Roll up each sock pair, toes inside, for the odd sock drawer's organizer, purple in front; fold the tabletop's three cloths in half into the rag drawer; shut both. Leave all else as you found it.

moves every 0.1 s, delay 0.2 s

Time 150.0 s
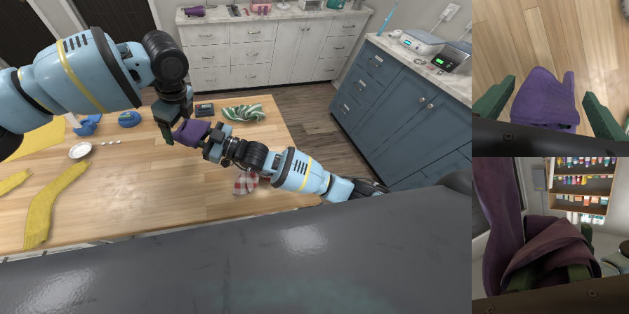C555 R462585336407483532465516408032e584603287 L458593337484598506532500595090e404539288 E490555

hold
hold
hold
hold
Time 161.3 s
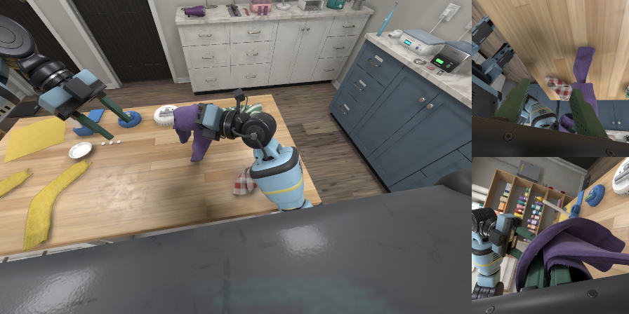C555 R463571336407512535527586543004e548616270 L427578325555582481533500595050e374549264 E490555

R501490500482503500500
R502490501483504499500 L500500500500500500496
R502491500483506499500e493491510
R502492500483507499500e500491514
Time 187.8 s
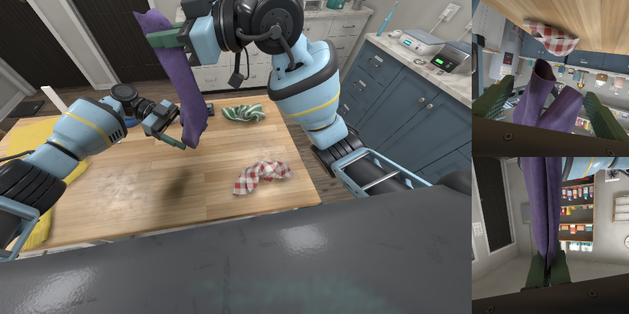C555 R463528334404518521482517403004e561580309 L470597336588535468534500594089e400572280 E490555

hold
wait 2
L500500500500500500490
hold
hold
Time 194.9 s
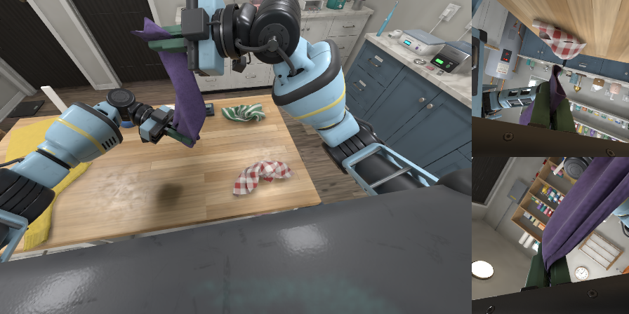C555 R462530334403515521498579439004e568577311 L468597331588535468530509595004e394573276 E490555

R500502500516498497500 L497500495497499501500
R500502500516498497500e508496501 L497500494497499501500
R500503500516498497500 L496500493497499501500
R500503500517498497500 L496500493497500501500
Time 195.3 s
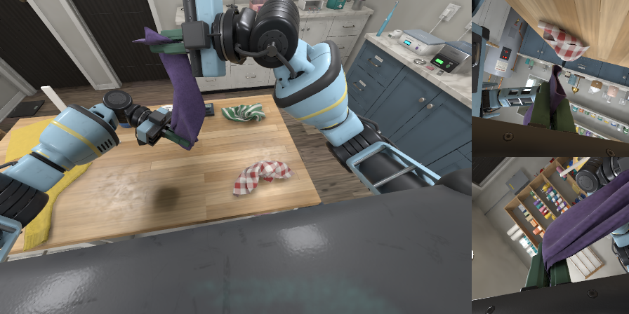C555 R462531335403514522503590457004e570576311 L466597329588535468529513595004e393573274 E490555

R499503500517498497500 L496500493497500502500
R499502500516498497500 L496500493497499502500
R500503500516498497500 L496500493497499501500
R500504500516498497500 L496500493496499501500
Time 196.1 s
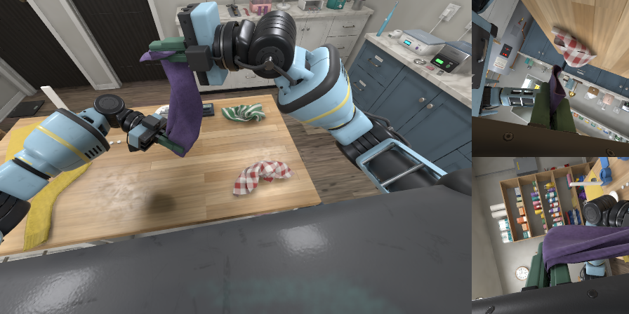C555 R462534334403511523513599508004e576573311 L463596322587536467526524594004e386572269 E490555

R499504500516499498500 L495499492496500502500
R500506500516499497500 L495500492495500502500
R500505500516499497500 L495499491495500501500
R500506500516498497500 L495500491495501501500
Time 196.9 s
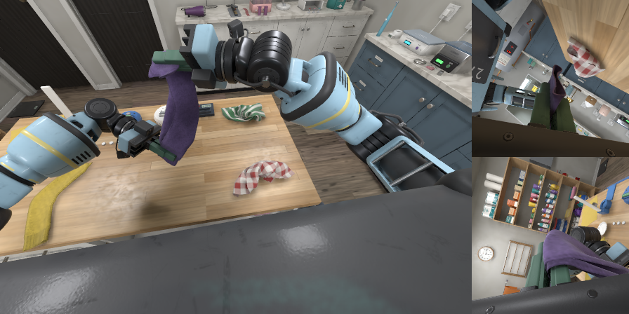C555 R462538334403508523519582554004e581571311 L459596315586535462524539589004e381571265 E490555

R500508500516499497500 L494499490493500502500
R499508499516499497500 L495499490493500502500
R499508499517499497500 L494499490493500503500
R500510500516500498500 L494499490492500503500
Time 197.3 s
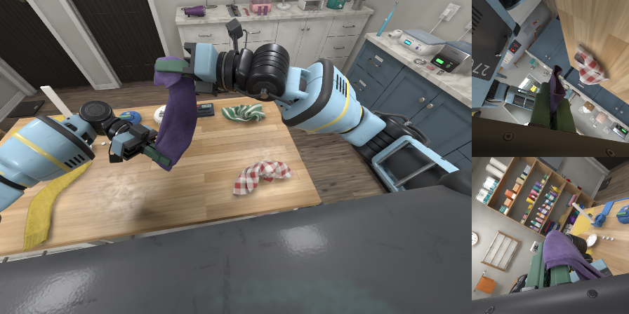C555 R462541334403506523521568570004e583571310 L456595311585534459523547585004e380571263 E490555

R500510500516500498500 L494498490492500503500
R500510500517500497500 L495498489492500502500
R500509500517500497500e505496500 L495497489492500502500
R499510500516499497500e505497499 L495497490491500503500
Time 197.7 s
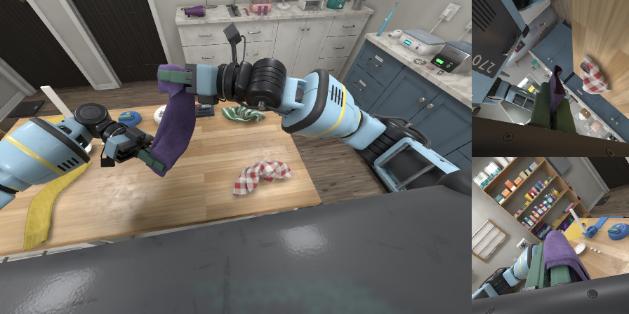C555 R461546334403503524523544587004e586572309 L454594306583532455520558579004e377570260 E490555

R499509500516499497500e503500499 L495496490491500503500
R500509500516500498500e503501499 L495495490491500503500
R500510500517501498500 L495495490491500503500
R500508500517500497500 L495493490491500503500
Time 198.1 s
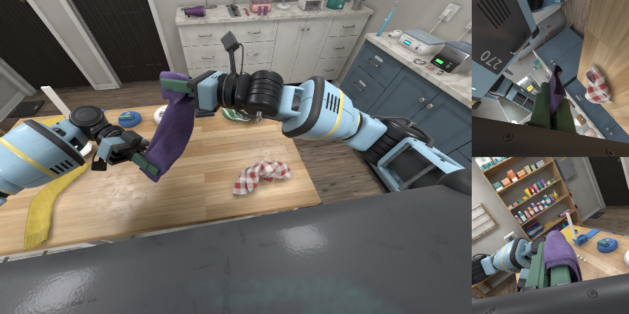C555 R461550334403501524524522595004e587572309 L451593301582529451518569570004e375568258 E490555

R499509499515500497500 L496494491491499503500
R499506500509500498500 L497496495494499502500
hold
R500500500501500500500
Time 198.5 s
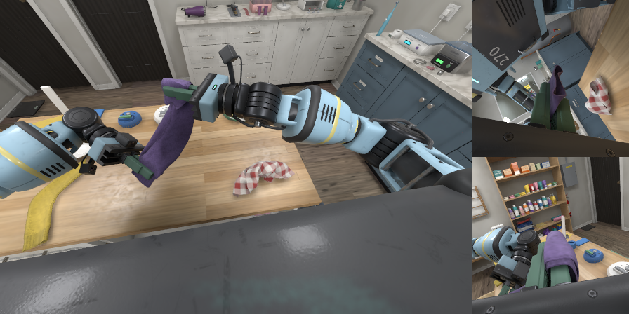C555 R461553334403499524524501597004e588573309 L450590298581527448514577562004e373567256 E490555

hold
hold
R500503500507500499500e499508497 L499497496495500502500
R500508500514501498500 L497493492490499503500
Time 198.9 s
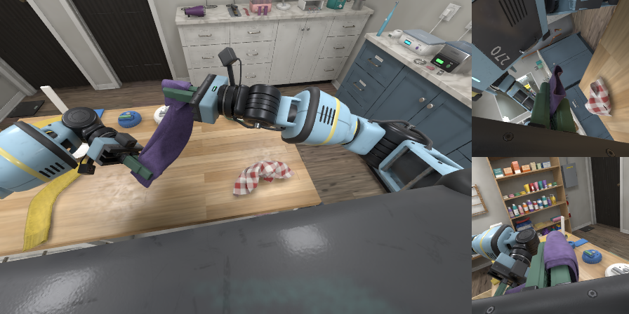C555 R461553334403498524524500597004e588573308 L450590298581527448514577562004e373567256 E490555

R500510500516501497500e498513494 L496491491489499504500e495492496
R499510500516501497500e498511494 L496490491489499504500
R499510500516501497500e498511494 L497490492488499504500
R500510500516501497500e499512494 L498490492487499504500
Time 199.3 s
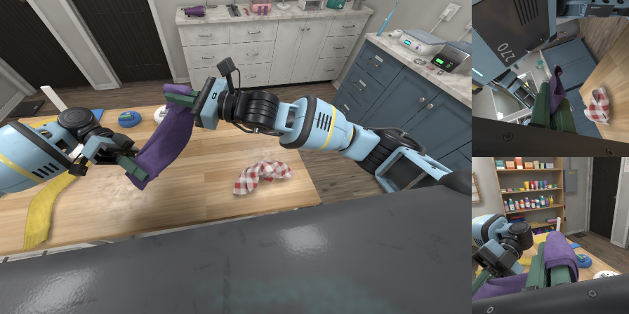C555 R461557334403496525525478594004e587578306 L448587295581523445509587549004e371565255 E490555

R500510500517501497500e499512494 L498488493487498504500
R499511500517501498500e499511494 L498487494487498505500
R499511500516501498500e498511494 L499486494486498505500
R500511500516501497500e498512493 L499486495485498505500
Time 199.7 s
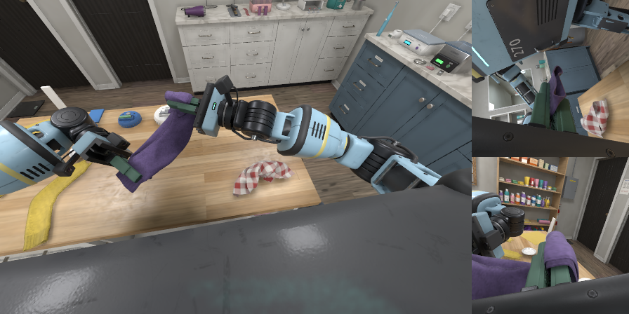C555 R460561334403494526525457587004e586582304 L447583292581518444503594534004e370563254 E490555

R500510500514501497500 L500488497486498504500
R500508500511501498500 L501489498489498504500
R500504500506501499500 L500494499494499502500
L500498500
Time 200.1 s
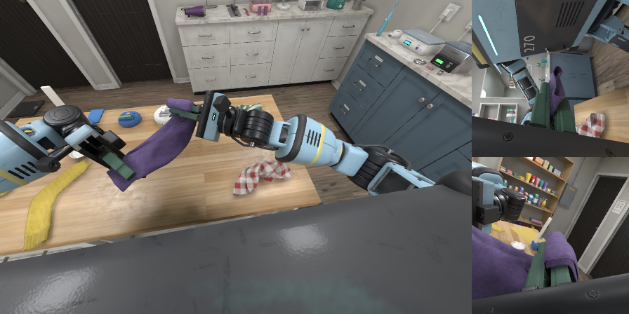C555 R460566334404492526525439575004e586587302 L447577290581512443495599514004e369561253 E490555

L500500500
hold
hold
hold
hold
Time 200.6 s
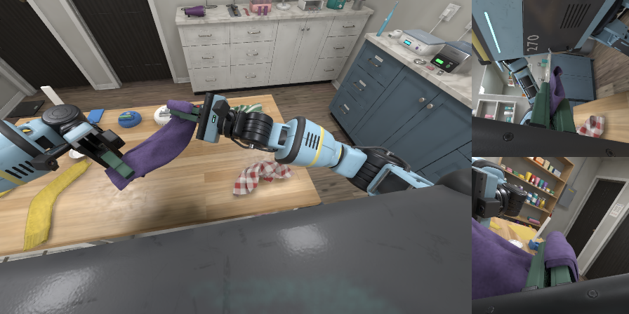C555 R460566334404491526525436573004e586588301 L447576290581511443494599511004e369560253 E490555

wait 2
R500501500501500500500 L500499500
R500502500504501499500 L500496499497500502500
R500504500509501498500e498508495 L500491499493500503500
R500505500512501498500 L501487500490499504500
R500507500514502498500 L502485501488499505500e500502500
R499508500515502497500 L503483502487498505500e501505500
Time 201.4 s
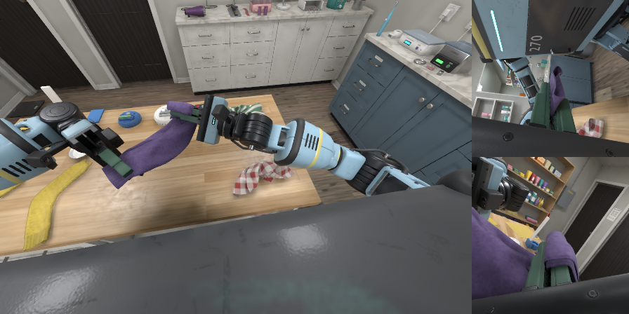C555 R460567334404491526525430567004e585589300 L448573290581510442491600504004e369559253 E490555

R499508500516502497500e497509493 L504483503486498505500e502504501
R500506500516502497500 L505482504486498505500e503505502
R500508500515503497500 L506483506486498505500e505509503
R500507500515503497500 L506484508486497505500e506511504
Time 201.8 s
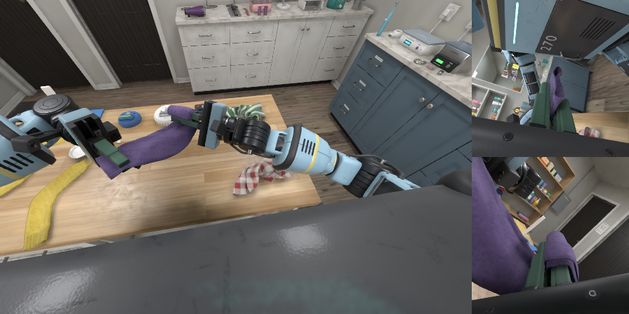C555 R460571334404488526524414546004e584593297 L449565292582504443482597482004e369561254 E490555

R500506500515502496500e499506495 L507483509486497505500e506510505
R501506500514502496500e499506496 L508485510485497505500e506509506
R501506500513502497500e500505497 L508485512485497505500e507508507
R500505501512502497500e500503498 L508486513486497505500e507507507
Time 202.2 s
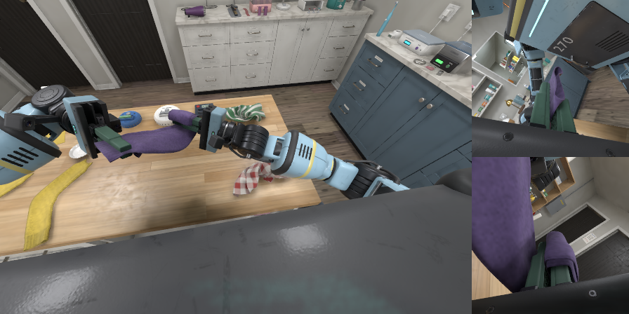C555 R459573334405487527521406528004e584596295 L452559295584500445477590464004e371564255 E490555

R500505501512502496500e499502498 L508487513486497505500e507505508
R500505500512502496500 L509488514485496505500e507504507
R500505500511502496500 L509489515485496505500e507503508
R500505500511502496500 L509491516486496505500e508504508
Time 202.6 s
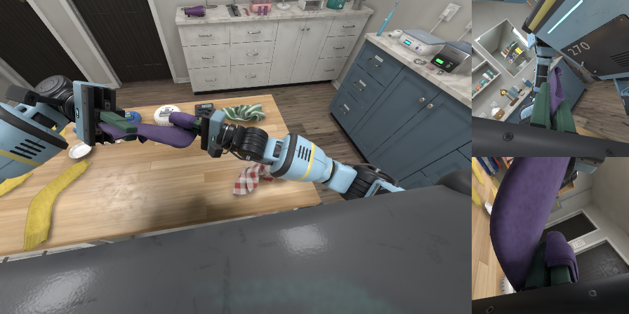C555 R459575334405486527517402510004e583597294 L456553300586495450472578445004e375567259 E490555

R500505499511501496510e500502498 L509493517486496505500e509506508
R500504499510501497508 L509494517486496505500e509506508
R500503500510502497500 L509496517486496505500e509506508
R500503500510502497500 L509496516486496506500e510506508
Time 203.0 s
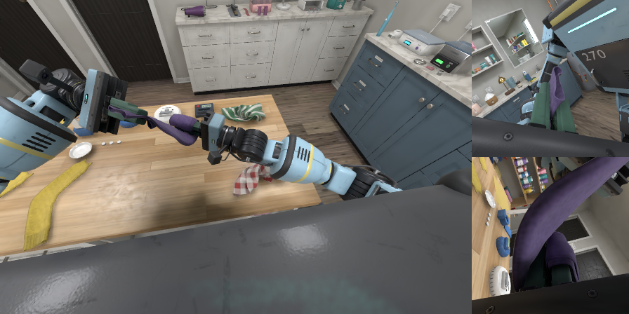C555 R459576333405486527512401492010e583598293 L460550308590492456470560426004e379570263 E490555

R500503499509501497504 L509497516486496506500e510506507
R500503499509501497500 L509499516486496506500e510505507
R500503500509501497505e499502498 L509501517486497506500e510505507
R500503500508501497500 L509502516486497506500e510505507
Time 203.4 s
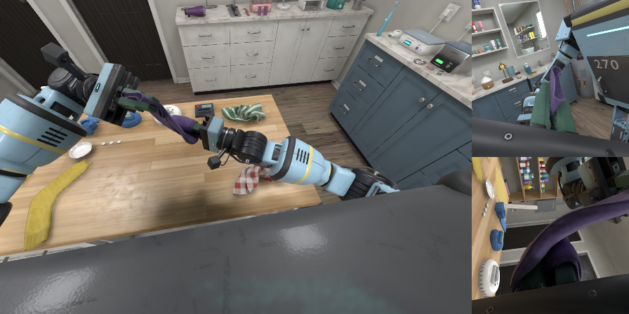C555 R459578333405486528508403477011e583598293 L464549315592491463469540414004e384572267 E490555

R500503499507501497507 L508503515486497506500e509506506
R500501499507501498500 L507503512488497506500e509506505
R500501500506501498500 L505503509490498505500e508506504
R500500500 L503501506e505503502
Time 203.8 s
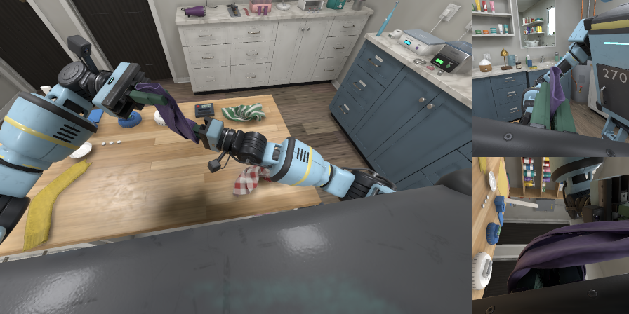C555 R459578333405486527504406466017e583599292 L467551322594493468470519407004e388575270 E490555

L501501502498499501500
hold
hold
hold
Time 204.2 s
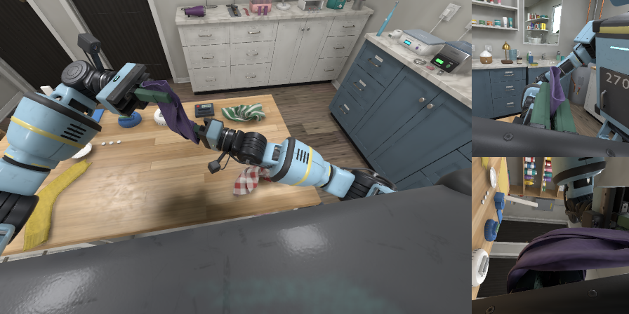C555 R459578333405486528503407464018e583599292 L468551323595493470471514405004e389575270 E490555

hold
R500500500502500499500 L503501504496499502500e505503502
R500500500505501499500 L505503507492499504500e508505504
R500501500507501498500 L507505510489498506500e507501505
R500501500508501497500 L508507511488498507500e504496506
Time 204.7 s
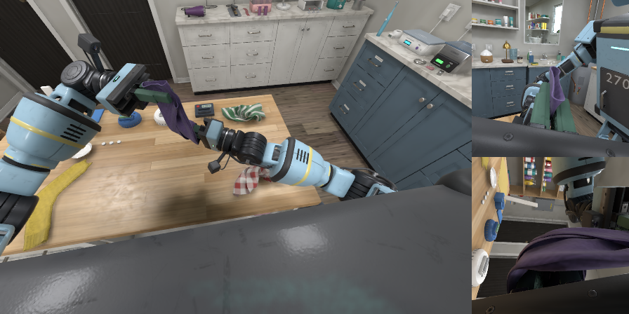C555 R459578333405486527503407463018e583599292 L468551324595494470471511405004e390576271 E490555

R500499500509501497500 L508506511487498508500
R500501499508501498500 L507508511486498508500
R500500500508501498500 L507508511487498508500
R500500500507501498500e499502498 L507508509487498507500
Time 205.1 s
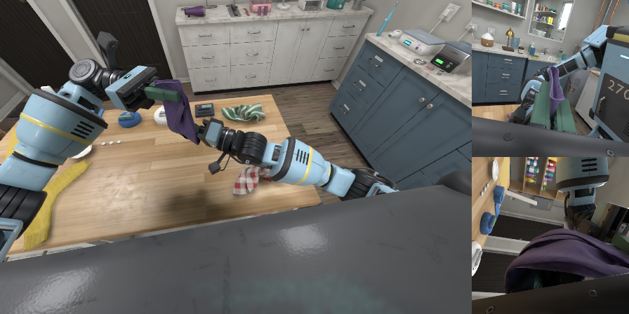C555 R459578333405486527498413451018e583599292 L472554329596499474474489404004e393574274 E490555

R500500500507501498500 L506508508486498507500
R499500500507501498500 L505509508486498507500
R500500500507501498500 L504509508486498507500
R500500500506501498500 L504509508486499507500
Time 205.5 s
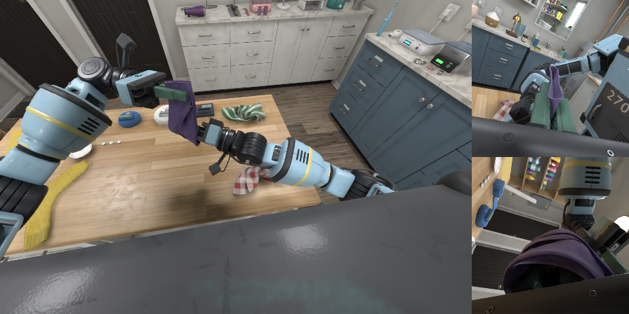C555 R459578333405486528496418443018e583599292 L474558332597504475478469407004e394572276 E490555

R500500500505501498500 L504508507486499506500
R500500500505500498500e499502499 L504508506486499506500
R500500500505500498500 L503509505486498506500
R500500500504501499500 L502508505486498505500
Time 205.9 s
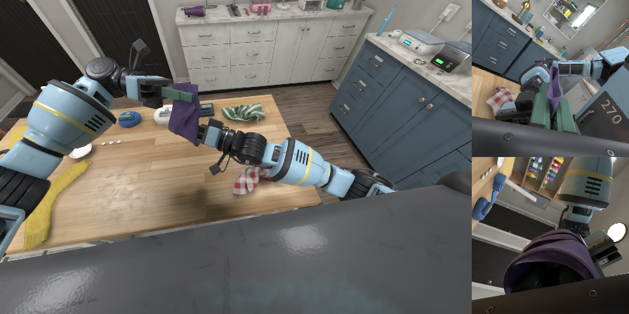C555 R459578333405486528492424435018e583599292 L476562336597509476484446417004e396569278 E490555

R500499500504501499500 L501508505486499505500
R500500499504500499500 L501508504485499505500
R500500500504500499500 L501508504486499506500
R500501500503501499500 L502509503486499506500
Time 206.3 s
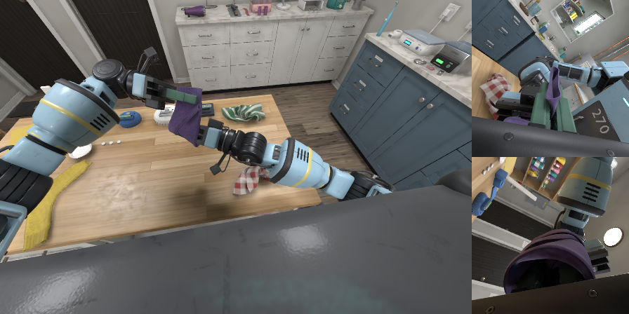C555 R459578333405486528490429430018e583600292 L477566338596511475490429430004e397568280 E490555

R499500500503501499500 L502508503485499505500
R499500500503500499500 L501508503485498505500
R500499500503500499500 L500508503486498505500
R500500500503501499500 L500508502486499504500e501495502
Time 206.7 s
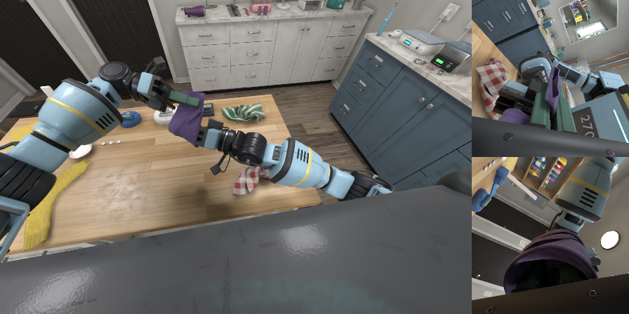C555 R459578333405486528489432428018e582600291 L478569339596513474497416446004e398567281 E490555

L500507501485499504500e502496502
R500500499502500499500 L500507501485498505500e502498501
L500507501487498504500e501499501
L500506502490498503500e500498501
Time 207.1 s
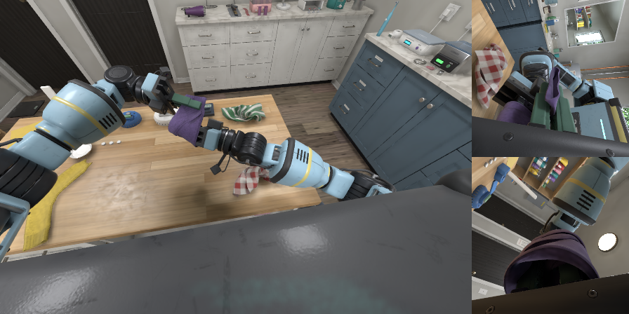C555 R459578333405486528488435425018e582600291 L478572340595514473503406465004e399566282 E490555

R499500500501500500500 L500503501495499502500
hold
hold
hold
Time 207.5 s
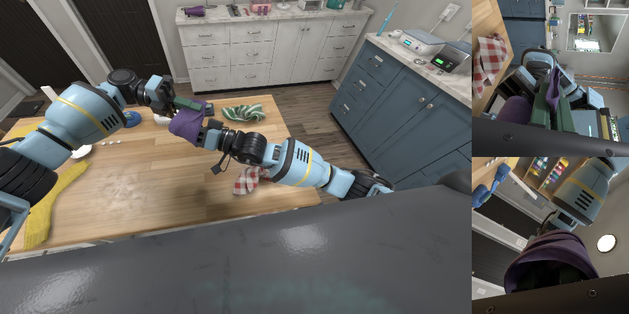C555 R459578333405486527487436424018e583599292 L477574340595514473509403479004e399565282 E490555

R500500500496500501500 L500502500
R500500500492499502500 L500503501
R500500500489498503500 L500505501
R500500500485498505500 L500507500
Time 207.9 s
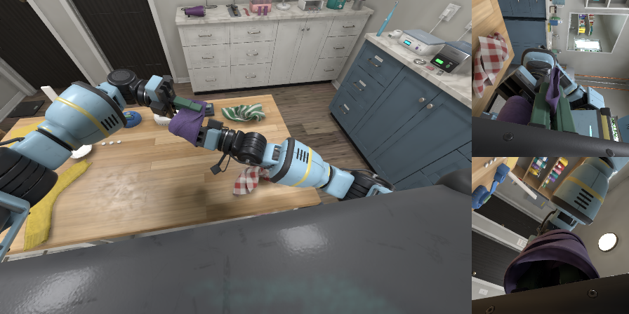C555 R459579333405486528489432428018e582600292 L477575340595514473509403479004e400566282 E490555

R500500500482498506500 L499509500
R500500500480497506500 L498509500
R500500500479497506500 L499509500
R500500500480497506500 L499509500
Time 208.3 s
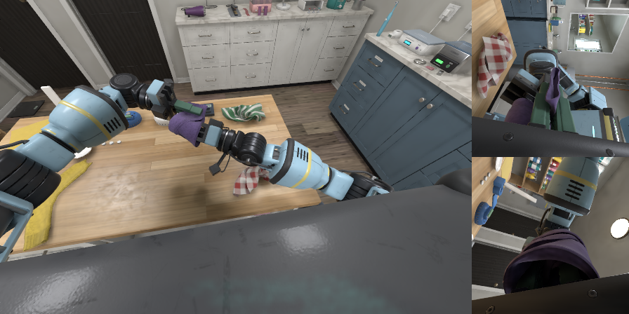C555 R459578333405486527498415448018e582601291 L477579340595514473509403479004e400567282 E490555

R499500500481497505500 L499509500
R499499500483498505500 L499508501
R500500500487499504500 L500506501
R500499500491499503500 L500505500500500500516
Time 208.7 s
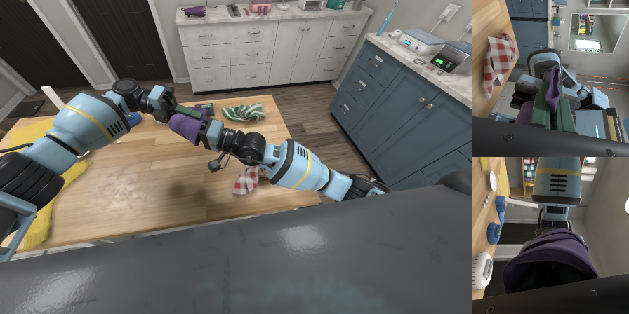C555 R459579333405486528507403475018e581603289 L476582340595514473508403479004e401569282 E490555

R500499500 L499505500
L499505500500500500528
R500500500500500500500 L500504501
L500504502
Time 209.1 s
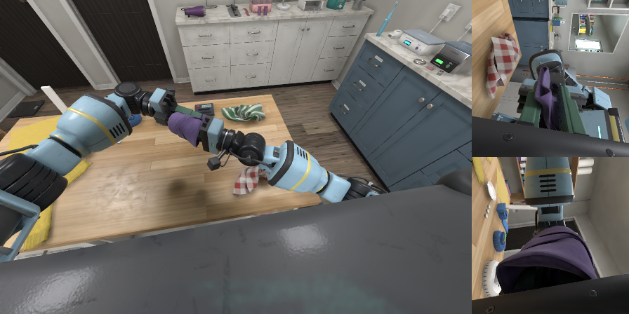C555 R459578333405486528509402483019e580604288 L476584340595514473508403479034e401570282 E490555

R500500498 L500504502
R499500495 L500503502
R497499492 L500502502
R497498490 L500502502
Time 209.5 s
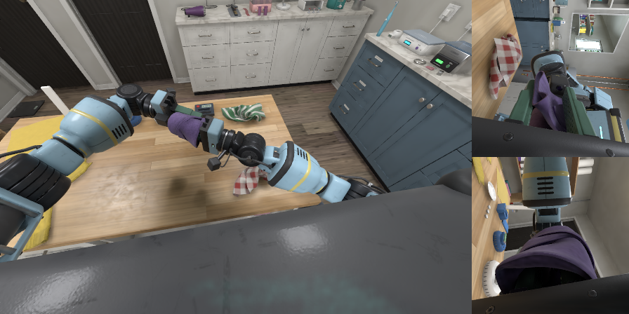C555 R459578332405486528509402483019e580604288 L476586341595514473508403479035e402570282 E490555

R497498488 L501503503
R497499488 L501504503
R496498488 L500504503
R497498490 L500503503
